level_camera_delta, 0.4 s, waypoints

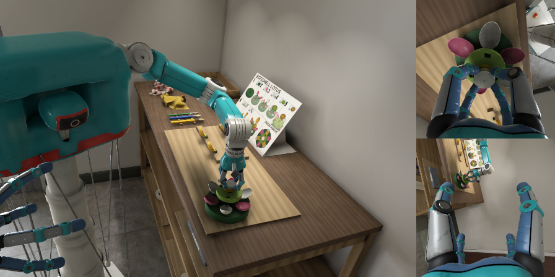R -206 340 322, 63 24 74, 76 -37 -53, 126, tips 0 -73 123, 72 0 123, 0 72 123, -72 0 123. L 125 643 804, 0 100 2, -73 1 -69, 32, tips 0 21 123, 24 0 123, 0 -25 123, -22 0 123. Base. Camera 769, 4 51 86, 100 -8 0

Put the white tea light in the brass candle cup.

R500500500 L500500500500500500515t500518505i522499505m502488505r478499506 B500500500
